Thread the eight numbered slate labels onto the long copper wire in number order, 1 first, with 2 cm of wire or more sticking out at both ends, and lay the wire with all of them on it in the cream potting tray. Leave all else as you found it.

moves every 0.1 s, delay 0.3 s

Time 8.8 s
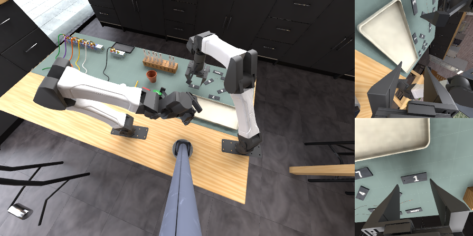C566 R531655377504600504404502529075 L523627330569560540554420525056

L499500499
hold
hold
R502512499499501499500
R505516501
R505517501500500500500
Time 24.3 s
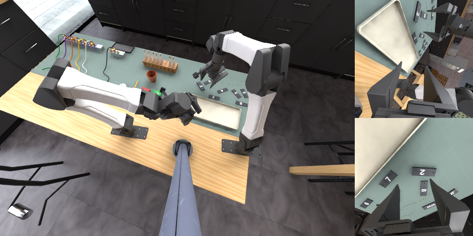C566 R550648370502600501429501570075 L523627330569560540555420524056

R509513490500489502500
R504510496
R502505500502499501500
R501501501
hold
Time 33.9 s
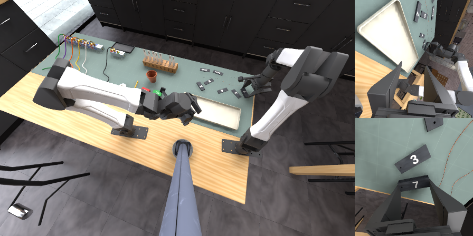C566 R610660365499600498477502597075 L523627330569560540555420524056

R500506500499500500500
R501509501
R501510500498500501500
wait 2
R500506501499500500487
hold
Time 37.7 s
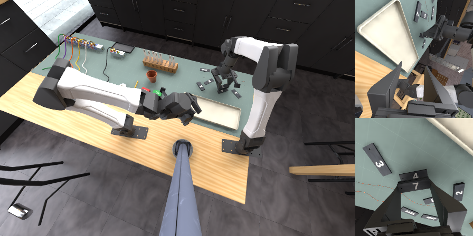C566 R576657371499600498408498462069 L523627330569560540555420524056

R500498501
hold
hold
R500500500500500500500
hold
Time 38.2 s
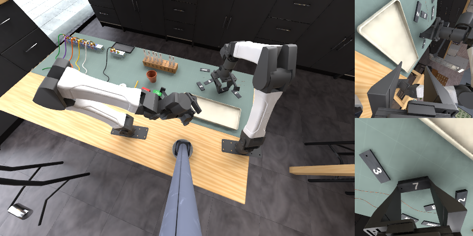C566 R577660369499600497408498462069 L523627330569560540555420524056

hold
hold
R500500500
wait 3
R500500500500500500510
hold
R501501500
R501505500
R500508499501499500500
R500508498
hold
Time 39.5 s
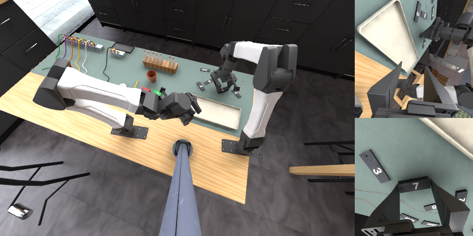C566 R577660369499600497408498462075 L523627330569560540555420524056

hold
R501505498499500500487
hold
hold
hold
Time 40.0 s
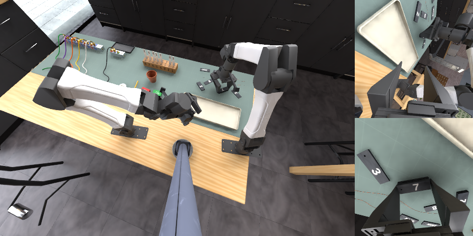C566 R577661370499600498408498462075 L523627330569560540555420524056

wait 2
R501500499500501500490
R504481499501507500500
R509465499502516500500
R518466498502533499500
R527476498503549499500
R533487497502559499500
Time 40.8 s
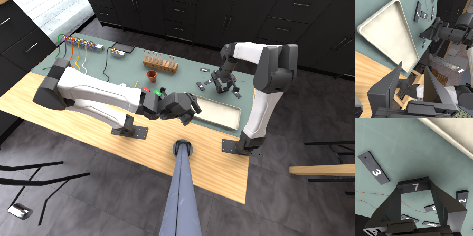C566 R578658368499600496405498468070 L523627330569560540555420524056

R536492495502563499500
R536495491500563499500
R534497491500561499500
R529499492500552499500
R522500495500540499500
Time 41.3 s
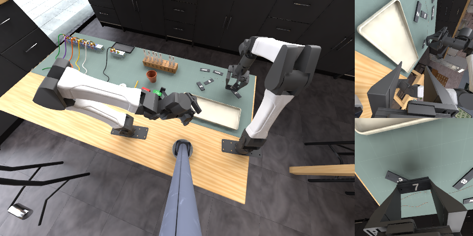C566 R589653367499600499408499538070 L523627330569560540555420524056

R514500497501524499500
R508499499
R504498500
hold
hold
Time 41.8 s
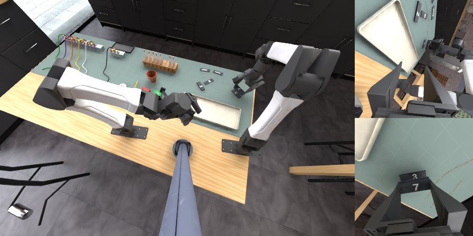C566 R599655365499600498447501585070 L523627330569560540555420524056

R501498500
R497506498501500500500
R493514496500500500500
R494514497501500500500
R495510499
R497505501
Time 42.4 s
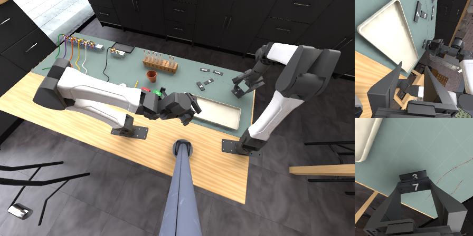C566 R598657364499600498447501585070 L523627330569560540555420524056

hold
hold
R497501500501500500510
hold
hold
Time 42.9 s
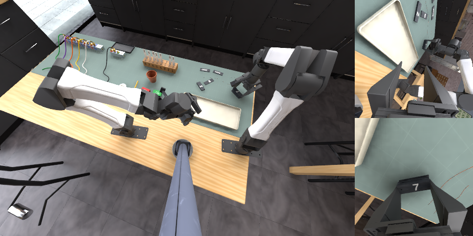C566 R597660364499600498447501585070 L523627330569560540555420524056

hold
R498502501500500500500
R498507501499500500500
R498509502498500501500
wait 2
R498507502499500500487
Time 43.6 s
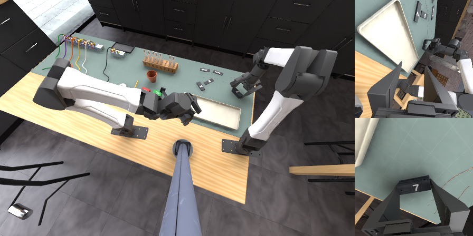C566 R597661364499600498447501585075 L523628330569560540555420524056

hold
hold
hold
hold
hold
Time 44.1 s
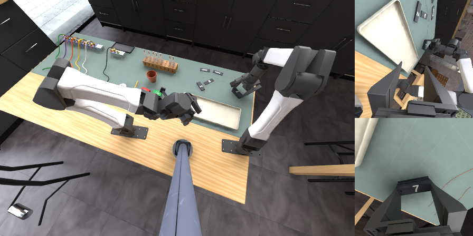C566 R597661364499600497448502585070 L523628330569560540555420524056

R498503502500499500490
R495484502501493500500
R490467504502484500500
R479467507502467501500
R468478510502450502500
R460488512502439502500
R457496512500434502500
R456499511500433502500
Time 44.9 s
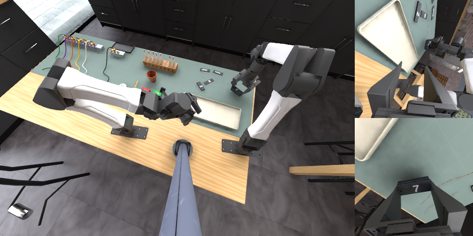C566 R591654364498600497423501564070 L523628330569560540555420524056

R456500510499433502500
R455500510500433502500
R455500511500433502500
R455499511500433502500
R455499511500433502500
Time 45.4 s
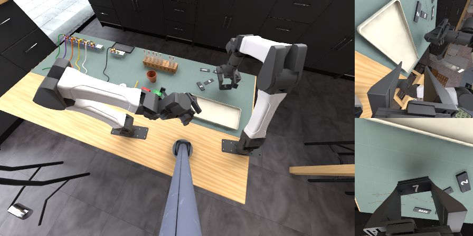C566 R575653369499600497402498481070 L523628330569560540555420524056

R455499511500433502500
R455499510500433502500
R456500509500434502500
R458501509500438502500
R464502508500448501500
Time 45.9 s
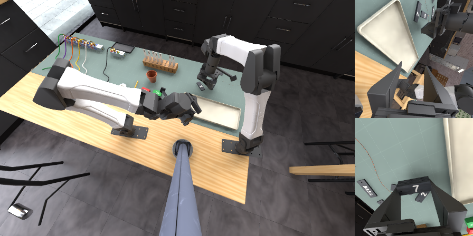C566 R555653374499600497472496404070 L523628330569560540555420524056

R472504507501461501500
R481503507501476501500
R488503507502488501500
R493502506
hold
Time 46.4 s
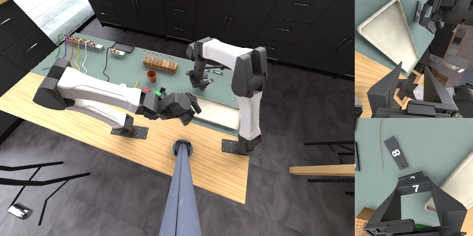C566 R542653376499600497541497409070 L523628330569560540555420524056

hold
hold
R502508503
R507515503501500500500
R507517501
R507512500
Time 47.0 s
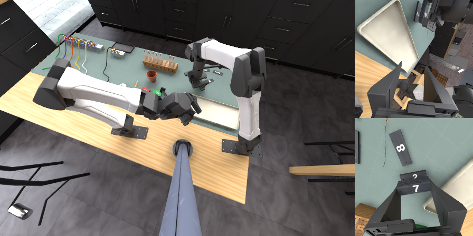C566 R541654377499600497543498410070 L523628330569560540555420524056

R505505502
hold
hold
hold
R502500502501500500510
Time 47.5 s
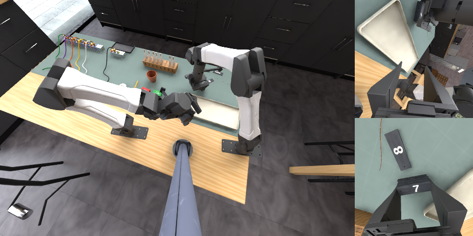C566 R542659377499600497543498410070 L523628330569560540555420524056

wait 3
R502503501500500500500
R502510499499500499500
R501514498498500499500
R502515498
R502514498
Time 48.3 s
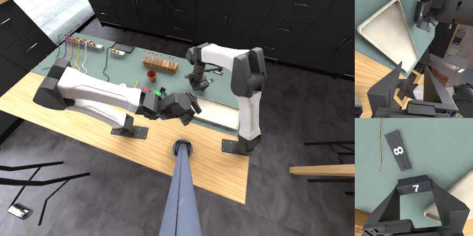C566 R542659377499600497543498410075 L523628330569560540555420524056

R502511498
hold
hold
R502510498498500499487
hold
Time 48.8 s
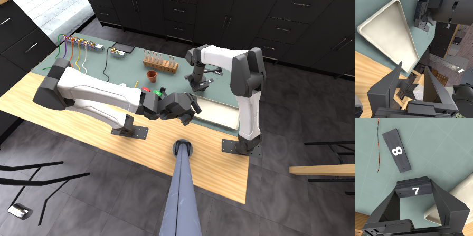C566 R542661377499600497543498410075 L523628330569560540555420524056

hold
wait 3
R502510498498500499510
hold
hold
hold
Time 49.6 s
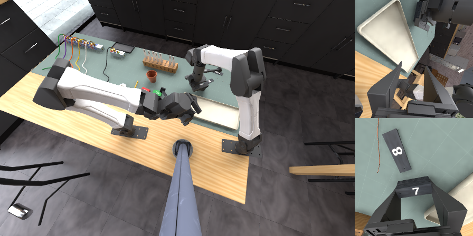C566 R542661377499600497543498410071 L523628330569560540555420524056

R501499498499500500500
R500480500500500500500
R500466501501500501500
R500458503
R502464504503509502500
R508476507501525501500 L500498501
R514486510501542500500
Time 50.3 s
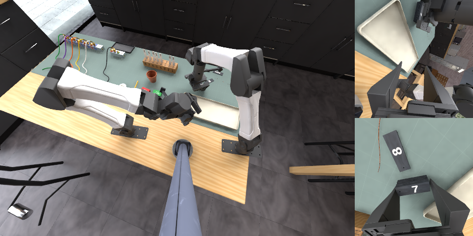C566 R543656377500600496543496410075 L523628330569560540555420524056

R519494514500555500500
R522502514499561501500
R523506513498564501500
R523506513498563501500
R521505514499561501500
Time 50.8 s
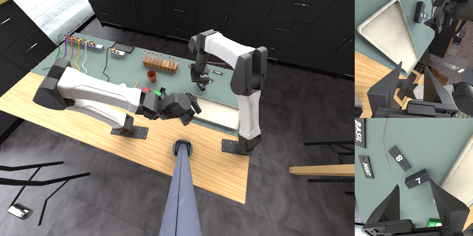C566 R546648380498600499505499400075 L523628330569560540555420524056

R518507512500551502500
R513511509500537502500
R507513506501522502500
R503513505
R502512502501504501500
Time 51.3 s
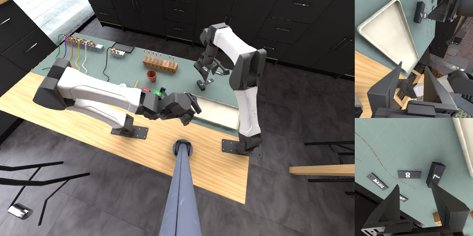C566 R555649386496600501425498434075 L523628330569560540555420524056

R501507500
R501505499
hold
hold
hold
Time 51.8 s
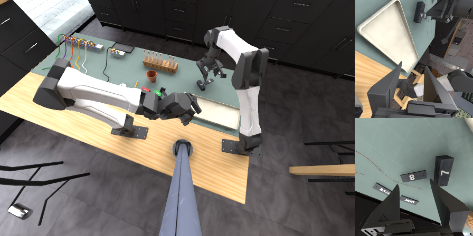C566 R557654388495600504414498448075 L523628330569560540555420524056

R500506501500500501500
R500516500500499500500
R500520500
R501518501
R501512501
R500509501
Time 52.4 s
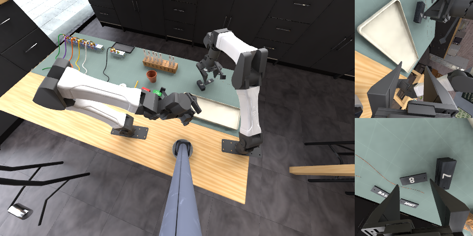C566 R556657387495600503415498448075 L523628330569560540555420524056

hold
hold
R501505500500499500487
hold
hold
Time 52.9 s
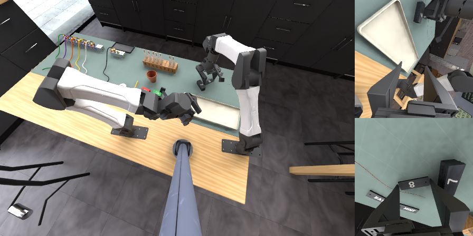C566 R556661388495600504415498448075 L523628330569560540555420524056

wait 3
R501502500499500500490
R501485500499501499500
R500467499498505499500
R496463498499519499500
R489472494499536498500
R486484490498552498500
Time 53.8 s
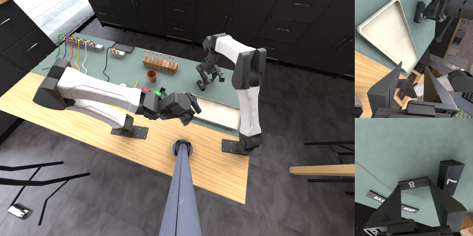C566 R556660387495600503415497448069 L523628330569560540555420524056

R483488489499562498500
R481490489501566498500
R481490486501567498500
R481490486502566498500
R482491488502561497500
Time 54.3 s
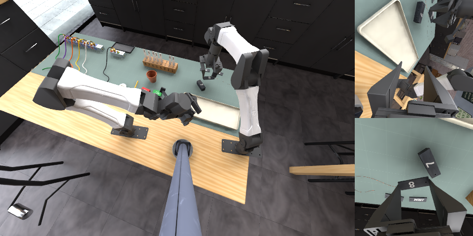C566 R552649385498600502400498500069 L523628330569560540555420524056

R485494490502551498500
R489498493502539498500
R494500495502523499500
R497500498502511499500
R499499499
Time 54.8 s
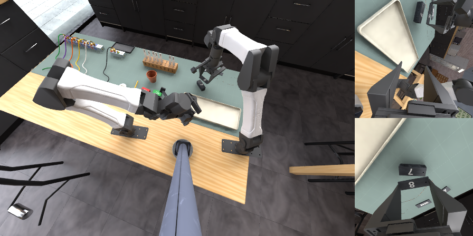C566 R545647379504600501440501580069 L523628330569560540555420524056

hold
hold
hold
R495504498501500500500
R493513496500499500500
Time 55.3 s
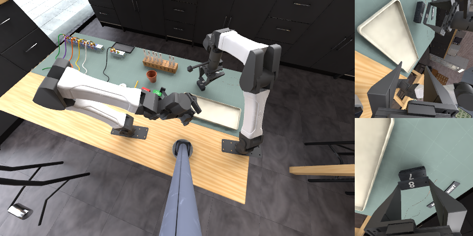C566 R544649378505600500457502590069 L523628330569560540555420524056

R494514496
R496510499
R498506500
hold
hold
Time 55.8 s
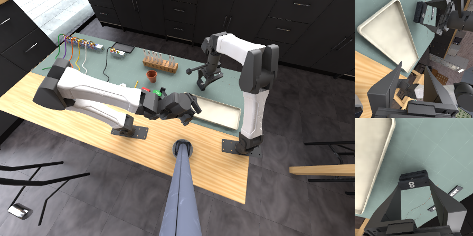C566 R542653377505600500456502590069 L523628330569560540555420524056

R498502499
R500500500
hold
hold
hold
R500500500500500500510
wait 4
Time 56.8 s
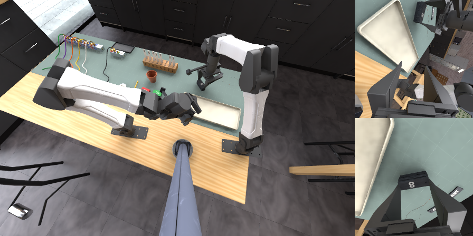C566 R542654377505600500457502590073 L523628330569560540555420524056

R500505499
R499511499
R500514499
R500511499500500500500
hold
R500505499
R500504499
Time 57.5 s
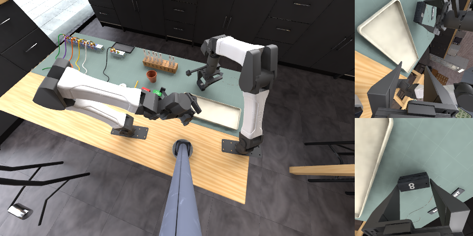C566 R542656377505600501456502590075 L523628330569560540555420524056

hold
R500504499500500500487
hold
hold
hold
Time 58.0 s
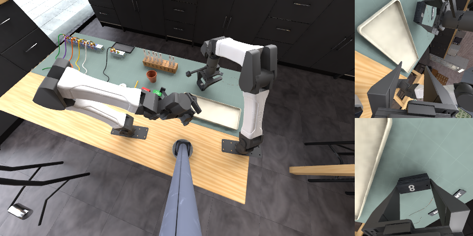C566 R542657377505600501456502590069 L523628330569560540555420524056

hold
R500503499500500500490
hold
hold
R500500500
hold
hold
hold
R500500500
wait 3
R500500500500500500510
hold
R500501500
R500509499499500500500
R499517498
R500521497498500499500
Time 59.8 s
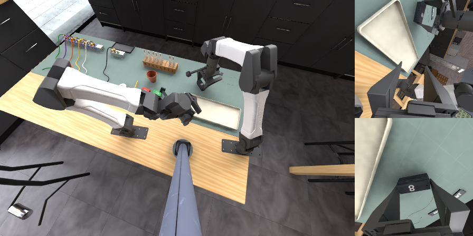C566 R542657377505600501457502590075 L523628330569560540555420524056

R501520497
R501515498
R501511498
hold
hold
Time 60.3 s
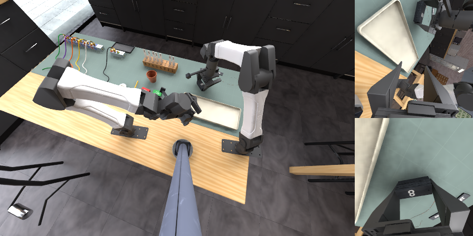C566 R542661377505600500456502590075 L523628330569560540555420524056

R501510498499500500487
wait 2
R500510497498500499500
hold
R501510498498500499490
hold
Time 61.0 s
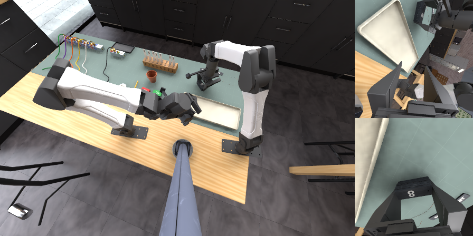C566 R542661377505600501456501590070 L523628330569560540555420524056

hold
R501510498498500499510
hold
R501510496498500499500
hold
R505506498
R512498503499500499500
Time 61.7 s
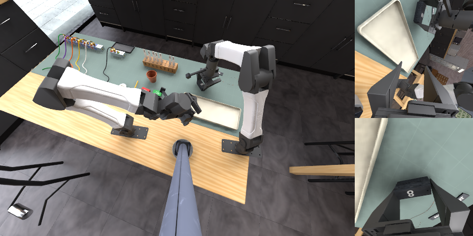C566 R542661377505600501456501590075 L523628330569560540555420524056

R517490506499499500500
R522484509
R517478510500496500500
R506471505499487501500
R496471500498475502500
R495481498497462502500
R493494496496451502500
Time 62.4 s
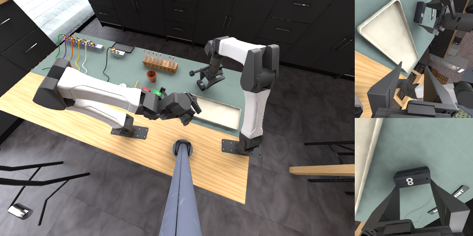C566 R548655379505600500454502589075 L523628330569560540555420524056

R491502495496443502500
R489504494496439503500
R489504495497437504500
R489505496497439504500
R490507497497445503500
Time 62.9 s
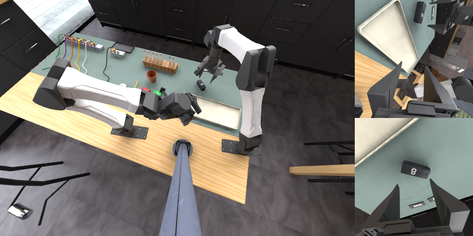C566 R546649379502600499410502544075 L523628330569560540555420524056

R492509498498455503500
R493511499500468503500
R494515500501481502500
R496518499501490501500
R497514498
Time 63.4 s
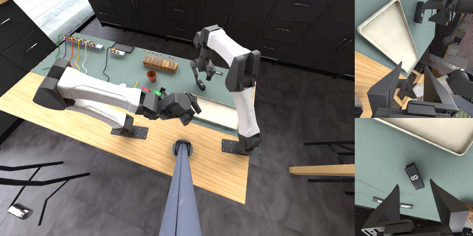C566 R543650377500600497404499471075 L523628330569560540555420524056

R497506499
R497499500
hold
hold
R497495500501499501460
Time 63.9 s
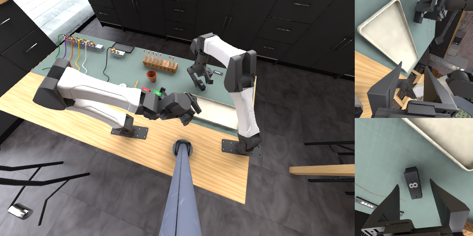C566 R542657377499600497410498456075 L523628330569560540555420524056

R497495500501499501460
R497495500501499501460
R497495501502499501468
hold
hold
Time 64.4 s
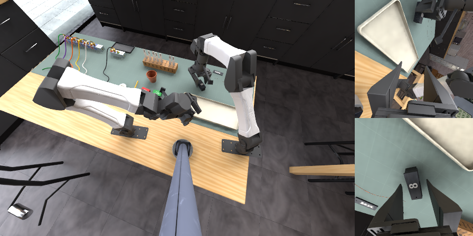C566 R542657377499600497410498456038 L523628330569560540555420524056

R497495500501499501500
hold
hold
R497495501501499501515
hold
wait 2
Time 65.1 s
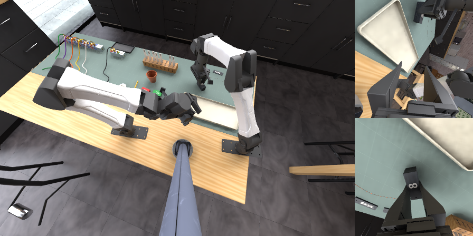C566 R542657377499600497410498456039 L523628330569560540555420524056

R497497501
R498504500
R499512500500500500500
R499514499
R499511498
R499508499
R499506498
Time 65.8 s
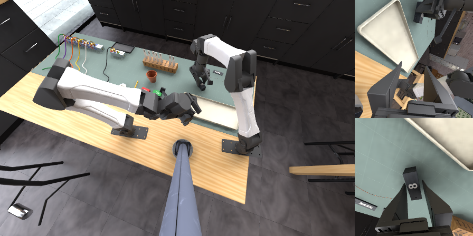C566 R542659378499600497410498456040 L523628330569560540555420524056

hold
hold
R500505499499500500477
hold
hold
hold
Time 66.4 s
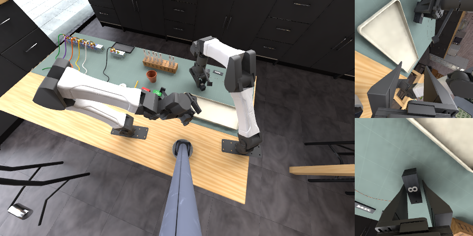C566 R542661378499600498410498456039 L523628330569560540555420524056

L507501504501500497500
L520507512502500494500
R500497499 L533513520504501491500
R500482501500500500500 L539517524505501489500
R503470499501500501500 L540516525506501488500
R509464496502499503500 L543512524507501486500
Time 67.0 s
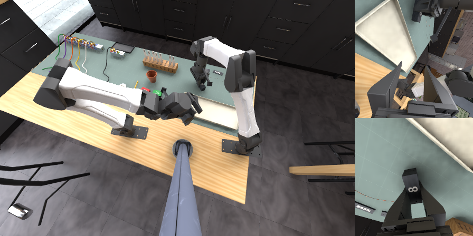C566 R542661378499600497410498456025 L525627331571557541552418523056

R517467489501498505500 L544512525508500486500
R524469483501498507500 L543517524508500487500
R530473478499498507500 L540518523508500488500
R533478474499497508500 L536515520507500489500
R533482472498496508500 L529511516506500491500
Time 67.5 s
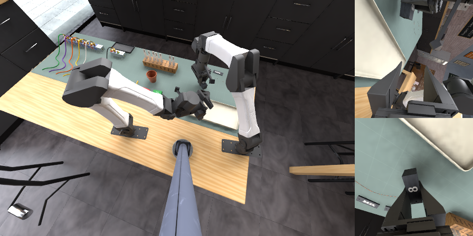C566 R544654376497600496411496455025 L543632341581538545535408515056

R531485471497496507500 L521509512505500493500
R526486475498497506500 L515507509504500495500
R520488481499498505500 L510505507
R514490487500499505500 L508503504
R509492492 L505500503501501498500
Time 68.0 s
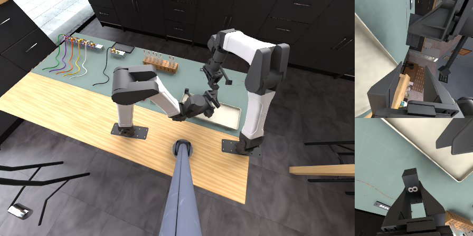C566 R559647365487599491414485451025 L556639349584522549522403506056

R505493495 L504499502
hold
hold
hold
L510503507501500500500
